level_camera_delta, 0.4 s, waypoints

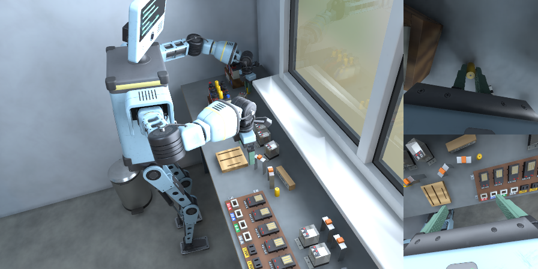R 40 863 871, 0 100 1, 23 1 -97, 110. L 121 1083 1623, -1 100 0, 46 1 -89, 20. Base. Camera 1113, -10 65 75, 99 15 0

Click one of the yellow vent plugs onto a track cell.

R500500500 L500480501500499500481 B500500500
